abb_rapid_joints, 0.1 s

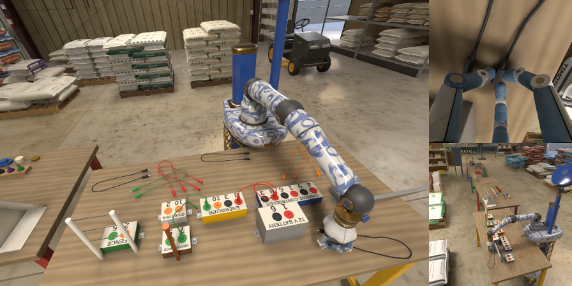R joints 1 78 22 41 -23 64 37, 694 80 17, -1 2 -100, 92 -39 -2, 14, tips 0 -17 146, 11 7 145, -14 8 145. Torso joints 582. Base. Camera 962 -323 714, -80 9 -60, 15 99 -6
MoveAbsJ [0.7,78.1,22.0,40.6,-22.6,64.4,37.3], vmax, fine, tool0;
g_MoveTo 14.5;
Set_thumb [0.0,-17.2,146.3];
Set_index [10.8,6.5,144.7];
Set_middle [-13.6,8.2,145.4];
Set_torso [581.8];
Set_base [0.0,0.0,0.0];

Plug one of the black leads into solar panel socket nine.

MoveAbsJ [1.2,76.9,22.0,41.6,-22.4,64.7,37.1], vmax, fine, tool0;
g_MoveTo 0.0;
Set_thumb [0.0,-10.2,143.2];
Set_index [13.7,4.6,145.7];
Set_middle [-11.6,2.2,143.4];
